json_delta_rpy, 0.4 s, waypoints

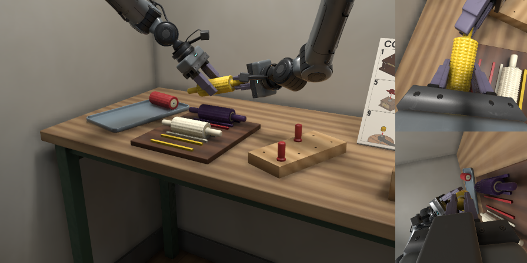R 266 124 150, 36 89 -27, -8 -26 -96, 16. L 256 202 132, 29 -60 -75, -95 -13 -27, 47. Base. Camera -809 -456 459, 77 53 -35, 55 -83 -3

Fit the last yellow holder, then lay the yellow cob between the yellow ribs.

{"right": {"position": {"x": -1.6, "y": 4.2, "z": -0.5}, "rotation": {"roll": -0.1, "pitch": 0.3, "yaw": 0.4}, "grip": 0.00}, "left": {"position": {"x": 0.1, "y": -6.5, "z": 2.9}, "rotation": {"roll": -1.2, "pitch": -0.3, "yaw": 0.0}, "grip": 0.39}, "base": {"forward": 0.1, "left": 0.1, "turn_left": 0.0}}
